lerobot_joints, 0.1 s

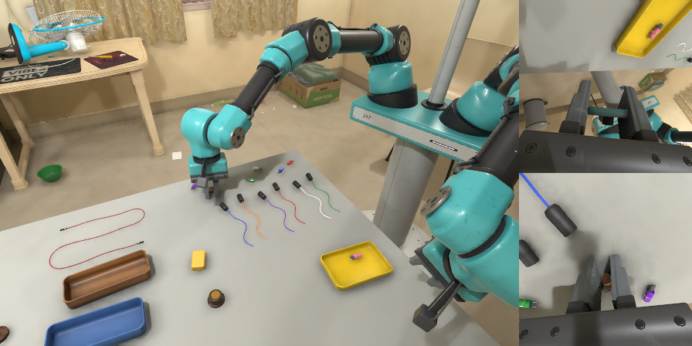R joints -3 73 45 -18 61 -48, 849 -208 14, 5 8 -100, 86 -51 0, 15. L joints 7 65 41 4 96 -10, 744 313 97, -37 -43 -82, -2 -88 47, 33. Camera 1196 366 573, -54 -59 -60, -73 68 -1
{"right_j1.pos": -3.1, "right_j2.pos": 73.2, "right_j3.pos": 44.6, "right_j4.pos": -17.8, "right_j5.pos": 61.2, "right_j6.pos": -48.0, "right_grip.pos": 16, "left_j1.pos": 6.7, "left_j2.pos": 65.4, "left_j3.pos": 41.3, "left_j4.pos": 4.3, "left_j5.pos": 95.9, "left_j6.pos": -9.8, "left_grip.pos": 35}

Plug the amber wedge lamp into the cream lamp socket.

{"right_j1.pos": -3.1, "right_j2.pos": 73.2, "right_j3.pos": 44.5, "right_j4.pos": -17.8, "right_j5.pos": 61.2, "right_j6.pos": -48.0, "right_grip.pos": 15, "left_j1.pos": 6.7, "left_j2.pos": 65.4, "left_j3.pos": 41.3, "left_j4.pos": 4.3, "left_j5.pos": 95.9, "left_j6.pos": -9.8, "left_grip.pos": 0}
